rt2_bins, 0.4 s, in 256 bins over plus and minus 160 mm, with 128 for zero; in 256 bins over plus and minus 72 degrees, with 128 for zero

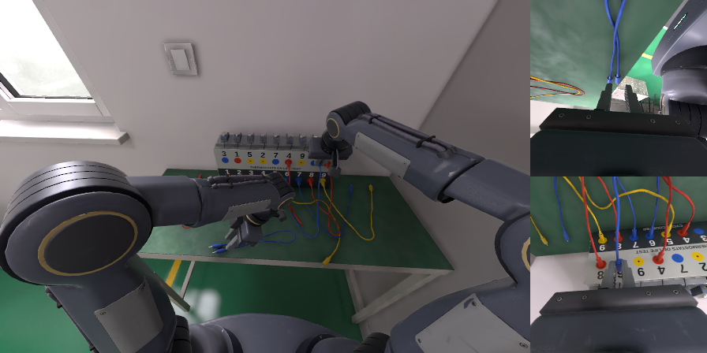R 542 -146 981, 51 1 -86, -1 100 1, 10. L 310 123 854, -16 56 -81, -96 -28 0, 22. Base. Camera 56 5 1334, 75 5 -66, 6 -100 0

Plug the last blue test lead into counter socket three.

0 128 128 128 128 128 128 254 128 129 127 128 128 128 203 128 128 128
